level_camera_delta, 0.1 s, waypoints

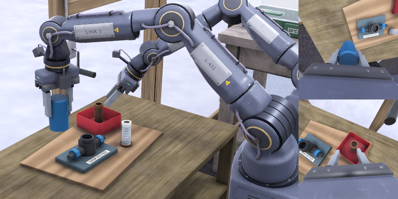R -110 706 1594, -62 78 -1, -2 0 100, 54. L -225 588 1246, 0 100 0, 77 0 64, 53. Base. Camera 837, 2 40 92, 100 -4 0

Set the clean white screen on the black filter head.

R550505446500492497500 L500500500500500500494 B500500500
